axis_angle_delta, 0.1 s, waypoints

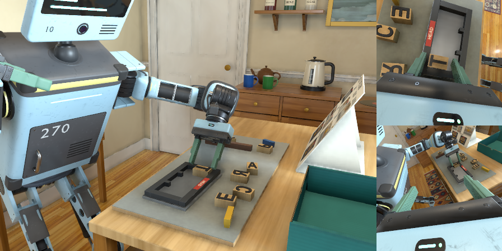R 415 -236 330, -1 91 -41, 100 -3 -9, 110. L 534 165 59, 13 -61 -78, -98 -21 0, 59. Base. Camera 1055 -506 426, -62 72 -29, 76 66 1

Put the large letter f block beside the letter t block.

right position: 0.0 0.0 0.0
left position: 0.0 0.0 2.3; gripper: 6.4
